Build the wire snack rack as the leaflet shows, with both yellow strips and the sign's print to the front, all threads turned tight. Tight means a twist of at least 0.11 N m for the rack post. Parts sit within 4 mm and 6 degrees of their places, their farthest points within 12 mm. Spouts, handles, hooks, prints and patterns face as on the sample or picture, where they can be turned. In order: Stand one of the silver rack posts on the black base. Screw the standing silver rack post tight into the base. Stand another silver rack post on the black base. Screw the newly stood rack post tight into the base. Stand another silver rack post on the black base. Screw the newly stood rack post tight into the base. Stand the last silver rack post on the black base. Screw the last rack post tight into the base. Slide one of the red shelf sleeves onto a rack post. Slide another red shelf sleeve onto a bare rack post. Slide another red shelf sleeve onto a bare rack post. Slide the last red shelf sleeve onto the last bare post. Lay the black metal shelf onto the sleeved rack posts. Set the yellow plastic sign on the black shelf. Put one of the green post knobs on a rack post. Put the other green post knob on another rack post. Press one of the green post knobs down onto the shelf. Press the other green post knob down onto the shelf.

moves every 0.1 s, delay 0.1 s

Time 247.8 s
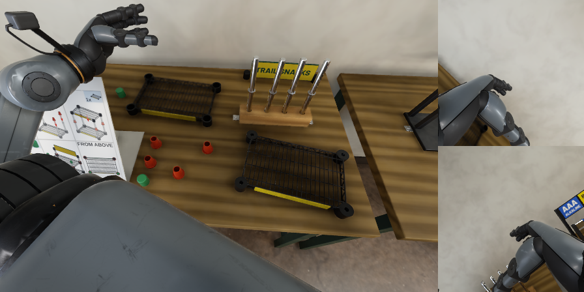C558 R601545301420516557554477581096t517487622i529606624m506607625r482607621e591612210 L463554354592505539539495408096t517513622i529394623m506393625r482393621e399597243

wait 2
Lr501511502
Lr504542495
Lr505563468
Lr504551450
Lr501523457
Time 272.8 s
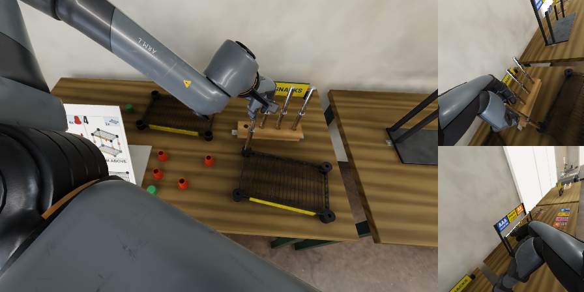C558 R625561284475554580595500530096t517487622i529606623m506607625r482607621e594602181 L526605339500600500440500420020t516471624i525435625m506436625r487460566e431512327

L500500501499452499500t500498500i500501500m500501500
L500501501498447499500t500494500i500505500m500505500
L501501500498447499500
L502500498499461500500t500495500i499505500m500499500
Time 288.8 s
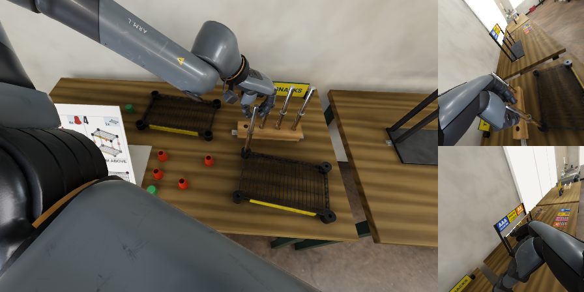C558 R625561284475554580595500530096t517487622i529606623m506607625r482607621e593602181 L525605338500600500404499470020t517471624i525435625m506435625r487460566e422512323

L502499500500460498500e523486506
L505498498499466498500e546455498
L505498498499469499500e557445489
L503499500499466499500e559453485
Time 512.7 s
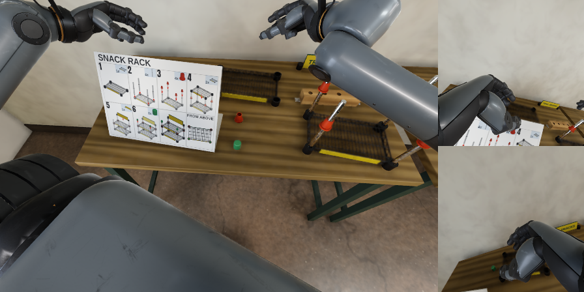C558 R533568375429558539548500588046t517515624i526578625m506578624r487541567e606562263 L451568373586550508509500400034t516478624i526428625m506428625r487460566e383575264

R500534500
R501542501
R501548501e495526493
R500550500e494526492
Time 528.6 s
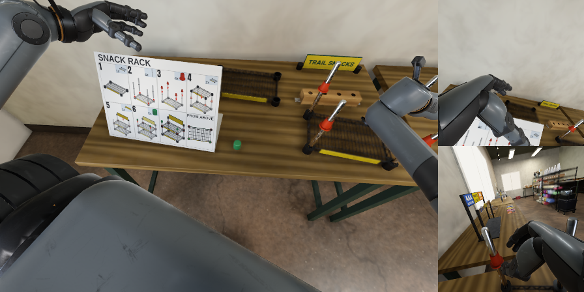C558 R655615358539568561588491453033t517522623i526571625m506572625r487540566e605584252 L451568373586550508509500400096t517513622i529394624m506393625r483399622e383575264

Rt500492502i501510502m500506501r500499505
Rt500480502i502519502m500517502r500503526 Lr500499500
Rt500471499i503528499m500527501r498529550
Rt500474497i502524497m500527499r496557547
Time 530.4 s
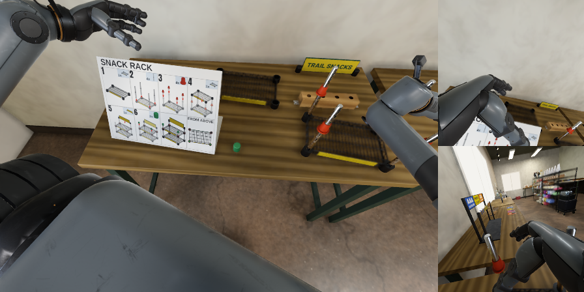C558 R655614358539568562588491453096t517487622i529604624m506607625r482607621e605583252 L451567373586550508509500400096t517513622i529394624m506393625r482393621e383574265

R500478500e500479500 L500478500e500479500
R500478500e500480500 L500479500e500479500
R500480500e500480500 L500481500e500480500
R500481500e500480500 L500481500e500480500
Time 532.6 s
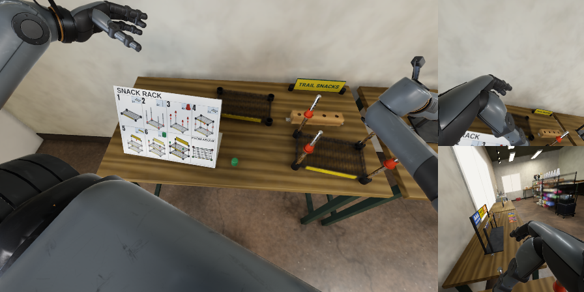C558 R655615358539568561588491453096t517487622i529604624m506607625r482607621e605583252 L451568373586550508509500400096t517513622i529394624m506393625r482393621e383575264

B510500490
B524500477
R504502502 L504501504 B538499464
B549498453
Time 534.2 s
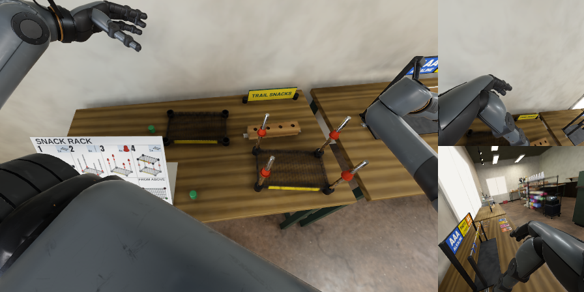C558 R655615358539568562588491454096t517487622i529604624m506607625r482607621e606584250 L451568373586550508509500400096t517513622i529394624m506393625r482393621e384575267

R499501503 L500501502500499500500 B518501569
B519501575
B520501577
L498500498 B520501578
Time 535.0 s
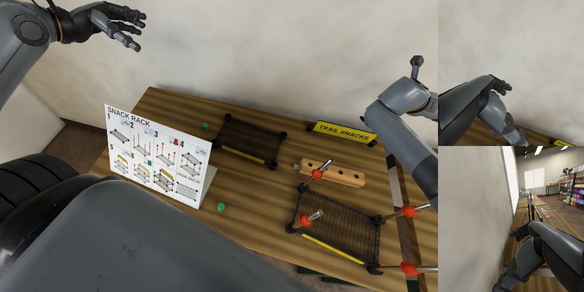C558 R655616358539568561588491453096t517487622i529604624m506607625r482607621e604583249 L450568373586550509510500401096t517513622i529394624m506393625r482393621e384575265

L500498498 B510501538
R501499497 B506500525
R502500497 L502499499 B503500510
R503500497 L503499499500501500500
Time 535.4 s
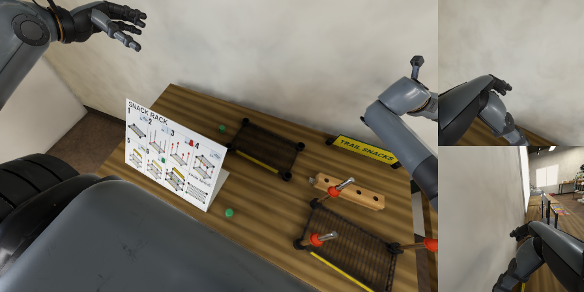C558 R655615358540568561588491453096t517487622i529604624m506607625r482607621e605583252 L451568373586550509510500401096t517513622i529394624m506393625r482393621e384575264

hold
hold
hold
hold
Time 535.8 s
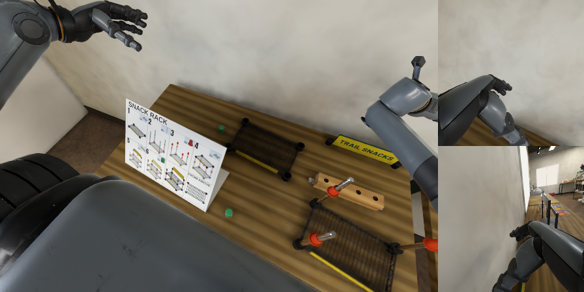C558 R655615358539568561588491453096t517487622i529604624m506607625r482607621e604584252 L451568373586550508509500400096t517513622i529394624m506393625r482393621e383575265

hold
hold
hold
hold
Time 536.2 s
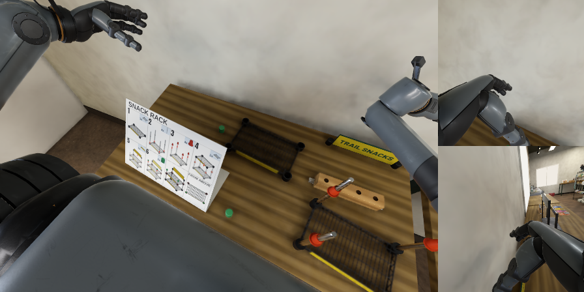C558 R655615358539568561588491453096t517487622i529604624m506607625r482607621e605584252 L451568373586550508509500400096t517513622i529394624m506393625r482393621e384575265

hold
hold
hold
hold
hold
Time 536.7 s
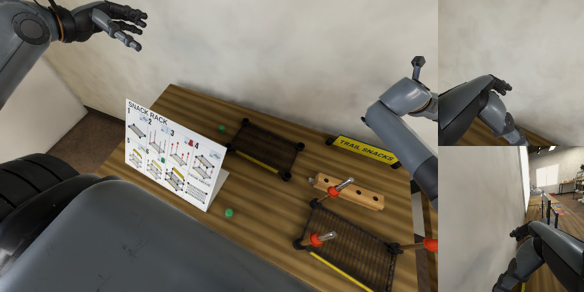C558 R655615358539568561588491453096t517487622i529604624m506607625r482607621e605584252 L451568373586550508509500400096t517513622i529394624m506393625r482393621e384575265

hold
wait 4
R492506499502499503500 L506508501497499501500
R483514497504498507500 L513518502494499501500
R477520496504497510500 L521528503490498502500
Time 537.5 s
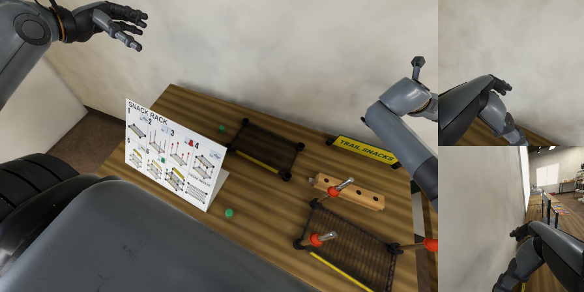C558 R653617358537568563589495454096t517487622i529604624m506607625r482607621e605586250 L453571373586551507510497401096t517513622i529394624m506393625r482393621e383573266

R473522497504496512500 L526535505487497503500
R471523497504495513500 L529539506486496504500
R470524497504495513500 L530541506486496504500
R471524497503496513500e498510488 L530541506487496504500e502482531
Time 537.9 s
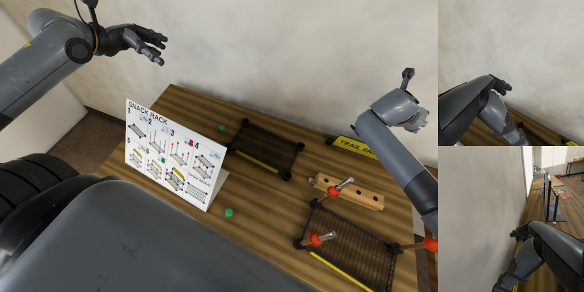C558 R640627356520569569591514460096t517487622i529604624m506607625r482607621e604592244 L464586375583555500515478404096t517513622i529394624m506393625r482393621e382567275

R471524497502496513500 L530541506487495505500
R471523497501496513500 L529541506487495505500
R471524497500496513500 L529540506487495505500
R471524497499496513500 L528540507487494505500
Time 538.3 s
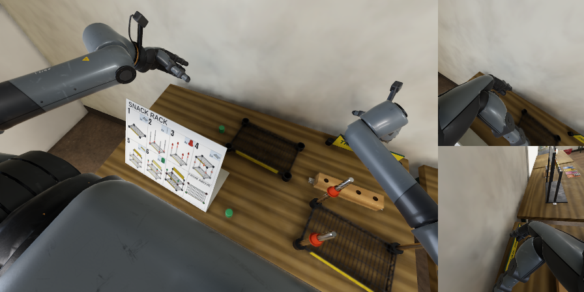C558 R627637355503569572588532465096t517487622i529604624m506607625r482607621e602597240 L477605377580560493522460411096t517513622i529394624m506393625r482393621e386560292

R471524497498495513500 L526539507488494506500
R471524497497496513500e495506497 L526540507488493506500
R471523498497496513500 L528541506488493506500
R470524498496496513500 L530542505488494506500
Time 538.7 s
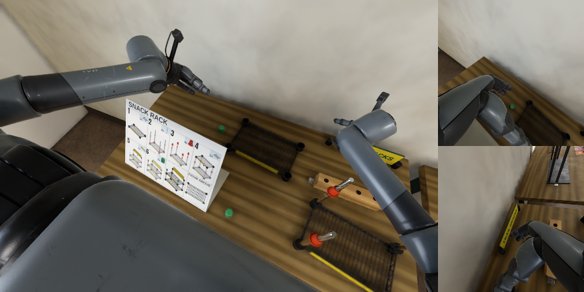C558 R615646354487570570583546469096t517487622i529604624m506607625r482607621e599599239 L488620379576564489532448421096t517513622i529394624m506393625r482393621e393564303

R471524497495496512500 L530542505488494506500
R471523498494496512500 L530541506489494507500
R471523498494496512500 L530541506489493507500
R471523498493496511500 L530541505490493507500
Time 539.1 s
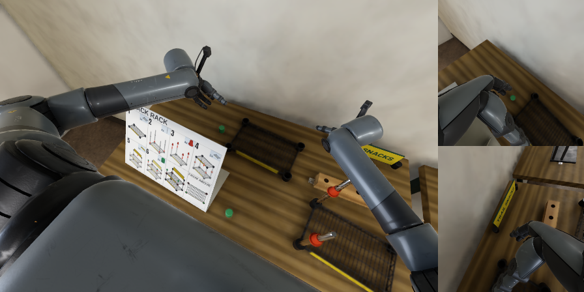C558 R602657353470571564575559470096t517487622i529604624m506607625r482607621e596602240 L501638381570569482544439434096t517513622i529394624m506393625r482393621e408580314

R471524497492496510500 L531541505490493507500
R471523498492496510500e491500513 L530541505490493507500
R472522498492496509500 L529541505491492507500
R478518498493497507500 L528539505492493507500
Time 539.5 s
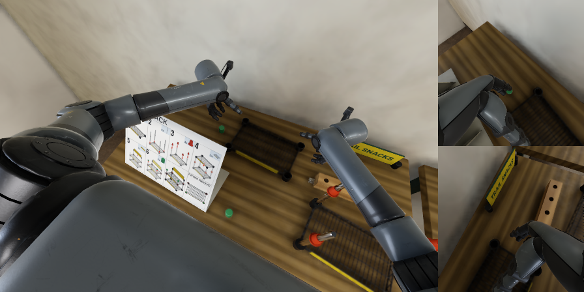C558 R588667352455571555566567467096t517487622i529604624m506607625r482607621e591603245 L515656383565573477556435449096t517513622i529394624m506393625r482393621e429590322

R484512499495498505500 L525534505493493507500
R491506499497499503500 L519525503495495505500
R497503499498499501500 L511516502497497504500
L505508501499498502500
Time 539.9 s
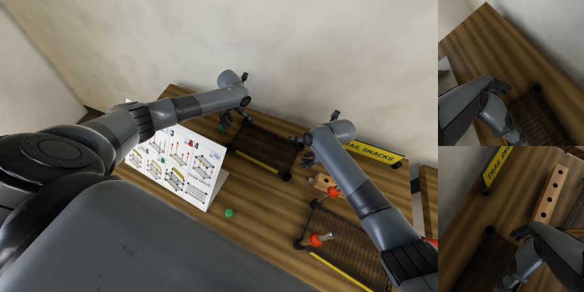C558 R581673351448571548562570464096t517487622i529604624m506607625r482607621e587603248 L526671384559576474566436462096t517513622i529394624m506393625r482393621e450594324

L501503500
L499501501500499500500
hold
hold
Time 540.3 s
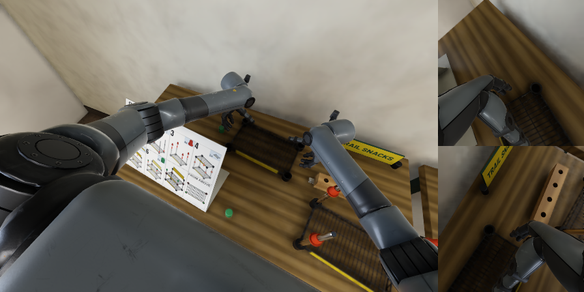C558 R580673351447571547562570464096t517487622i529604624m506607625r482607621e587603249 L527674385558577475568436464096t517513622i529394624m506393625r482393621e454594325

hold
hold
L500499499
R500499500
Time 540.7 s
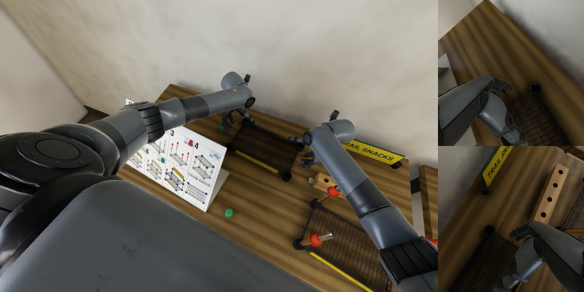C558 R580673351447571547562570464096t517487622i529604624m506607625r482607621e587603249 L527674385558577475568436464096t517513622i529394624m506393625r482393621e454594325

L500499499
hold
R501500499
hold
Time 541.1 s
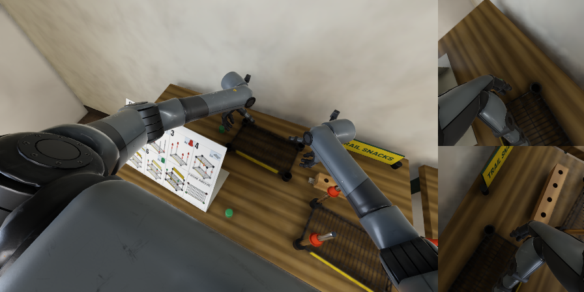C558 R581673351447571547562570464096t517487622i529604624m506607625r482607621e587603249 L527673384558577475568436464096t517513622i529394624m506393625r482393621e454594325

hold
hold
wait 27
R500507501 L504506499500503500500
R500515502 L509513497500505500500
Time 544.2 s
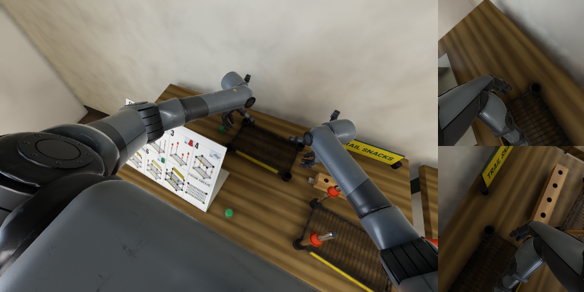C558 R581673351447571547562570464096t517487622i529604624m506607625r482607621e587603249 L527673384558577475568436464096t517513622i529394624m506393625r482393621e454594325

R500521503 L508520497
R501522503 L505522499
R496517505 L506517497
R491510506 L509509494
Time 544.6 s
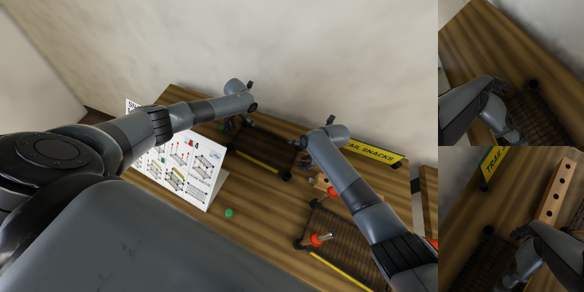C558 R581682352447571547562570464096t517487622i529604624m506607625r482607621e582603253 L530682383557577472567436461096t517513622i529394624m506393625r482393621e462596323

R489504506 L510504493
R489501506 L509501493
R490500506 L510500493e503499501
R489500506 L511500493
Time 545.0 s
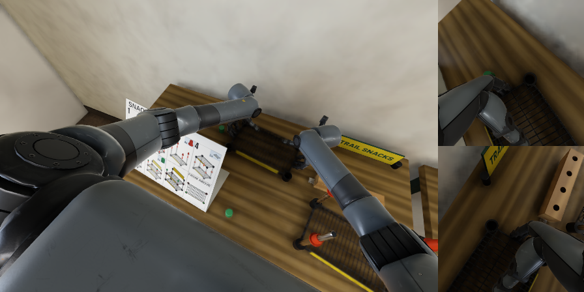C558 R577684355448571547562569463096t517487622i529605624m506608624r482607621e580603256 L534684381557577472567437461096t517513622i529394623m506392624r482393621e464596323

R488500506i500501500 L512500493m500503501
R488500506m500496501r500497502 L512501492m500506501
R489501506i500498501m500494502r500495502 L511501493i499505502m500508502r501506502
Ri500496502m500492503r501493503 Li499507503m500510502r501508503
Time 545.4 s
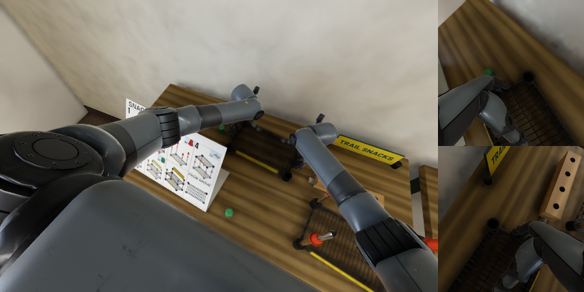C558 R576683356449573546564567462096t517487622i529610622m506612623r482612619e578602258 L535683380556579473568439460096t517513622i530389622m506387623r481388619e465596323

Ri499495502m500491503r501491503 Li499508503m500511503r501509503
Ri499494502m500489503 Li499509503m500512503r501510503
Ri499494502m500489503r501490503 Li499509504m500513503r501511503
Ri499494502m500488503r501489503 Li499510504m500514503r501511503
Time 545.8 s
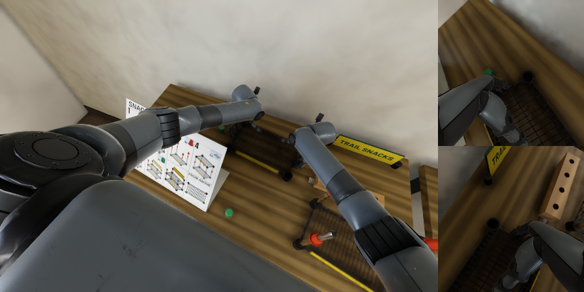C558 R576683356450574545564567462096t517487622i529609622m506612623r482611620e578602259 L535683380555579473568439460096t517513622i529390622m506387623r482389619e465596323

Ri499494503m500488503r501489503 Li499510504m500514503r501511504
Rm500487502r501489503 Li499510503m500515502r501512504
Ri499493502r501489504 Li499510503m500515502
Rm500487503r501488504 Li499509503r501511503
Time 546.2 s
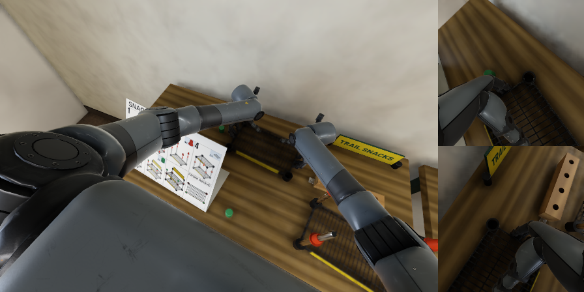C558 R576684355450574545564566462096t517487622i529607623m506610624r482610620e578602258 L535684380555579474569439460096t517513622i529393623m506390624r482391621e465596323

Rm500487503 Lm500514502
Rr501489503 Lr501510502
R486499506m500488502 L513499493498501496500
Rm500488502r501489502 Lm500514502r501510502
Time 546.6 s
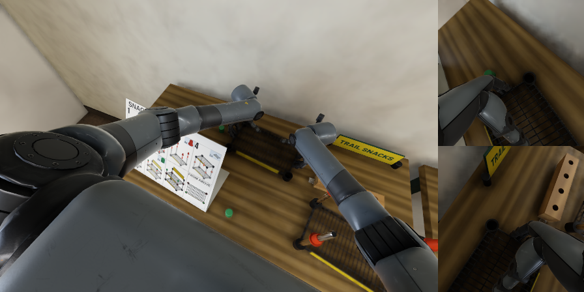C558 R577684355450575545565566462096t517487622i529605624m506608625r482608621e578602258 L534684380554580474569440460096t517513622i529394624m506392624r482393621e464596323

Ri500497501
R487495507503499504500m500488502 L514495492498500496500
R487486508503498504500m500488502 L514487492498499496500
R488477509504498505500i500498501m500487502 L514479492498498496500m500514502
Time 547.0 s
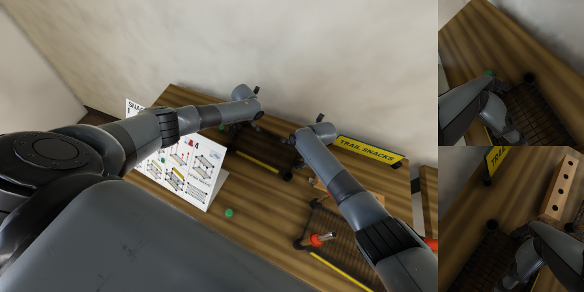C558 R577683355450575544565566462096t517487622i529605624m506608625r482607621e578602258 L534683380554580474569440460096t517513622i529394624m506392624r482393621e464596323

R489471509504497505500e510496498 L514473492498498495500
R491467509503497505500e511493500 L516469491498498495500
R494463510503497504500e511493500 L519466491498497495500m500515502
R498461509503497504500m500485502r501488503 L523464491
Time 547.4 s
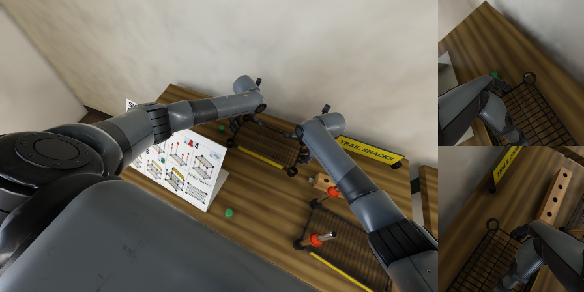C558 R578672356448574543566566464096t517487622i529607623m506609624r482608620e583600257 L535672380555580476570440462096t517513622i529394624m506392624r482393621e459594324

R501459508503497505500 L527461491498498496500
R504458507503497505500m500484502 L530459490498498496500i499507502
R505458506503497505500i499495502r501487503 L531460489498498495500e508490506
R506457506503497505500m500483502 L531459489498498495500e510489507
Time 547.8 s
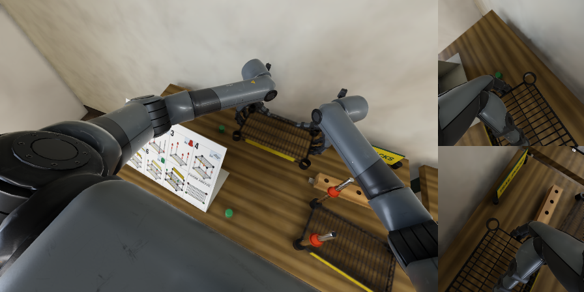C558 R586654357447574540567566467096t517487622i529607623m506609624r482608620e591596255 L542654379556580478572440465096t517513622i529395624m506392624r482393621e459590328

R505457507503497505500r501486504 L531459489498498495500e512490506
R505458507503497504500i499494502m500482502 L531459489498498495500e514490505
R504458506503497504500 L531459489498498495500i499506502m500516503
R505457506503497505500 L532458489498498495500r501511503
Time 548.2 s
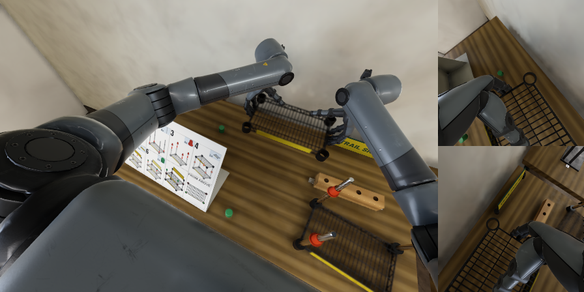C558 R594637357446575539569566469096t517487622i529607623m506609624r482609621e596590256 L549637378557580481574440468096t517513622i529395624m506392624r482392621e463584331

R504458506503497505500m500481502r501485503 L531459488498498495500
R504458506503497505500i499493502e509482506 L531459488498498494500i499506501m500517502
R504458506503497505500m500480502 L531458489498498494500
R503460507503497505500r501485503 L531459489498498495500m500518502r501513503
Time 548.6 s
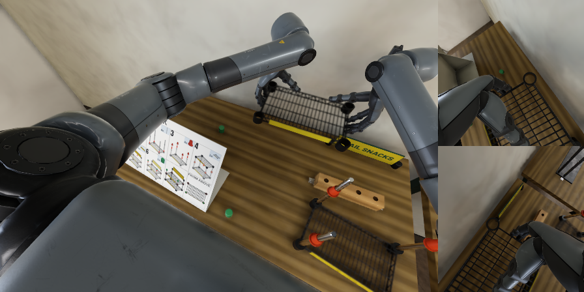C558 R601622357445575537569566471096t517487622i529607623m506609624r482608621e600584257 L556622377557580483574440470096t517513622i529394623m506391625r482391621e468580332

R502463507503497505500r501484503 L529462489
R499468506503497505500i499493503m500480503 L527468489498499494500
R495475506m500479503 L523476489498499494500i500505501m500519502r501514503
R490484506i499492503 L519484490i500504501e509493500
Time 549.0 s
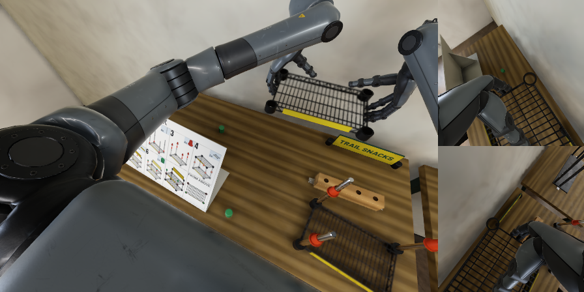C558 R609608358444575535571566473096t517487622i529607623m506609624r482608621e603575260 L562608376557580484575441472096t517513622i529394624m506391625r482392621e476572333

R486492506 L516492491e505496500
R484497506m500478503 Li500503500m500519501
Rr502484504 Lr501514503
Ri499492503m500478503 Li500502500m500520501r501515503
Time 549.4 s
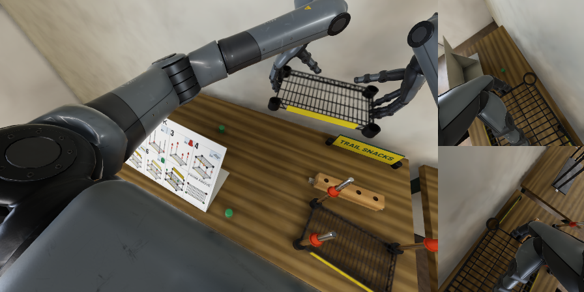C558 R610606358444575535571566473096t517487622i529607623m506609624r482608621e604574260 L563606376557580484575441472096t517513622i529394623m506391624r482392620e477571334

Rm500477502r502483504 Li500502500
Li500501500
Ri499491503 Li500501500
Rm500477502 Li500501500m500521502r502516504
B499500500
Rm500477502 Li500500499m500522502 B498500502
Lr502517504 B496500504
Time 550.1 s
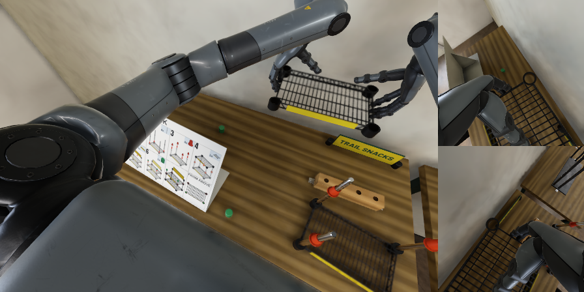C558 R610606358444575535571566473096t517487622i529606624m506608624r482607621e603574260 L563606376557580484575441472096t517513622i529393623m506391624r482391620e476571334

Rm500477502 Li500500499 B495500506
Lm500523502r502518504 B493500506
Ri499493502 Li500499499 B492500507
Rm500477502 Li500499499r502519504 B492500508
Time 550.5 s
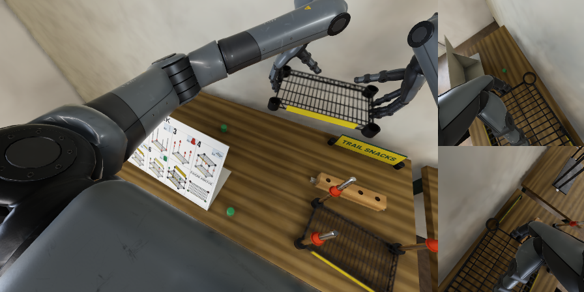C558 R610606358444575535571566473096t517487622i529606624m506608624r482607621e603574260 L563606376557580484575441472096t517513622i529393623m506391624r482391620e477571334

Rr501484503 Li500499499m500524503 B491500509
Li500499499 B490500510
Rr501485502 Li500498499r502520504 B490500510
Lm500525502 B490500510
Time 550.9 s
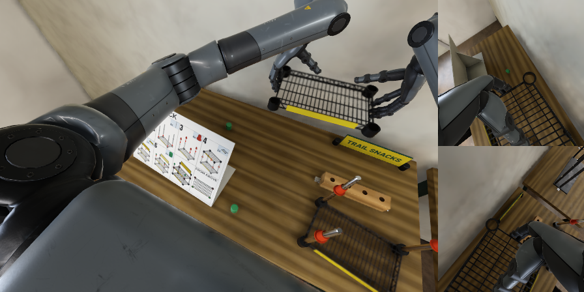C558 R610606358444575535571566473096t517487622i529604624m506607625r482606621e603574260 L563606376557581484575441472096t517513622i529393623m506391624r482391620e476571333

Ri499495502r501486502 Lm500526502 B489500509
Li500498499r502521504 B490500509
Ri500496501r501487503 Lm500527502 B490500509
B491500509
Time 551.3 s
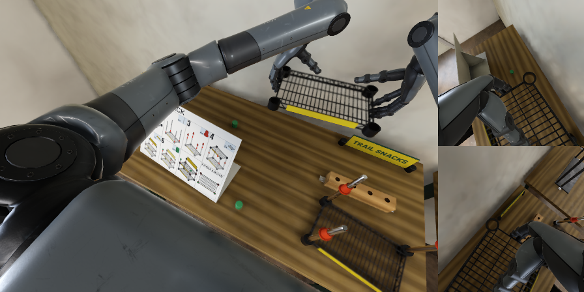C558 R610606358444575535571565473096t517487622i529605624m506607625r482606621e604574260 L563606376557580484575441472096t517513622i529392623m506391624r482391620e477571334

Rr501487503 Lm500527502r502522505 B492500508
Lm500527502 B493500507
Li500498498 B494500506
Li500497498m500528501r502522504 B495500505
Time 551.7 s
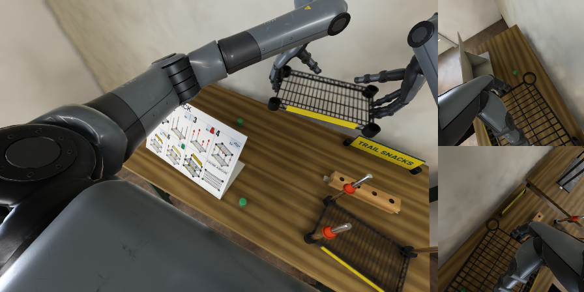C558 R610606358444575535571565473096t517487622i529606623m506608624r482607621e603574260 L563606376557580484575441472096t517513622i529393623m506391624r482392621e476571334

L514498492498499494500 B496500504
Lr502522504
Rr501487503 Lr502522504
R483499506502499506500 B499500500
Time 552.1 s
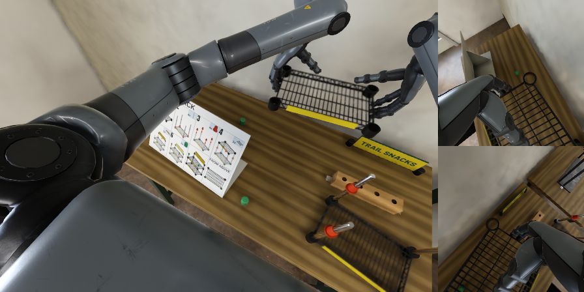C558 R610606358444575535571565474096t517487622i529606623m506608624r482607621e604574260 L563606376557580484575441472096t517513622i529393623m506392624r482392621e477571334

Li500496498m500528501 B498500501
R483498506 B497500503
Rr501487504 Lr502523503 B496500504
Li500499499 B494500506
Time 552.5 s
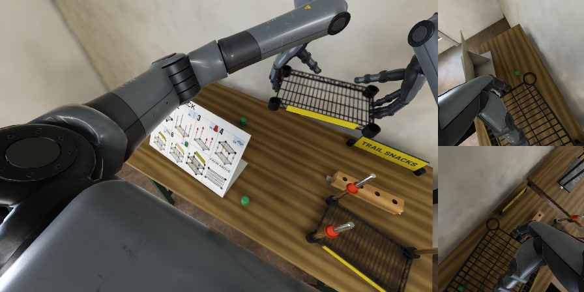C558 R610606358444575535571566473096t517487622i529606623m506608624r482607621e603574260 L563606376557580483575441472096t517513622i529393623m506392624r482392621e477571334

Li500501500 B493500507
Rm500476502 B492500508
Ri499493502m500475502r501485503 Lr502521503 B492500508
Ri499492502 Lr502520503 B491500508
